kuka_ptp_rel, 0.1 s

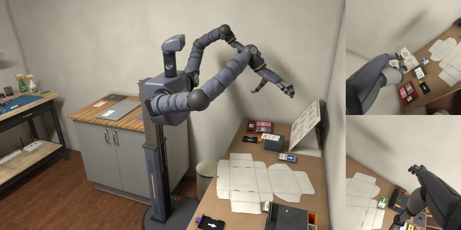R joints 109 25 -71 78 71 -97 49, 619 -115 1361, 0 0 -100, 100 0 0, 96, tips 15 -36 107, 21 129 108, 4 130 109, -13 130 105, -30 120 89. L joints 16 122 27 115 118 -80 36, 375 317 1403, 0 0 -100, -100 0 0, 0, tips 33 -78 95, 29 -110 121, 5 -40 64, -9 -38 59, -22 -37 55. Torso joints 798. Base. Camera 730 -1289 1789, -43 81 -41, 89 44 -7

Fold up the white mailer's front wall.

R: PTP_REL {A1 -0.46, A2 0.03, A3 -0.04, A4 0.05, A5 0.18, A6 0.27, A7 -0.99}
